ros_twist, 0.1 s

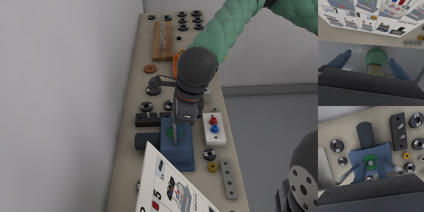R 745 -95 84, 24 4 -97, 15 -99 0, 28. L 553 264 233, 0 0 -100, 0 -100 0, 110. Camera 666 402 633, 18 -72 -67, -98 -17 -8

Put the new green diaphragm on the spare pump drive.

right_twist: {linear: {x: 0.000, y: 0.001, z: 0.058}, angular: {x: 0.00, y: 0.00, z: 0.00}}
right_gripper: {position: 0.028}
left_twist: {linear: {x: 0.000, y: 0.001, z: 0.000}, angular: {x: 0.00, y: 0.00, z: 0.00}}
left_gripper: {position: 0.110}
